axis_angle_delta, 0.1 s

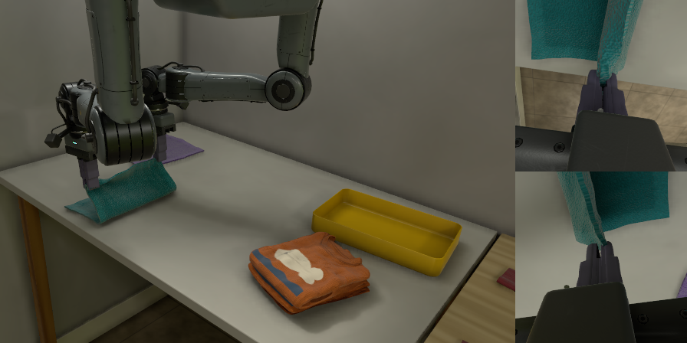R 352 -111 103, -10 -1 -100, 100 3 -10, 3. L 341 112 97, -9 0 -100, -100 -2 9, 5. Base. Camera -602 693 612, 56 -73 -40, -78 -63 6

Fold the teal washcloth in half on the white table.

right position: 1.7 0.0 -1.5; rotation: -0.05 1.00 0.00 3.4; gripper: 0.0
left position: 1.5 0.1 -1.4; rotation: 0.09 0.98 0.16 3.2; gripper: 0.6
base: 0.0 0.0 0.0
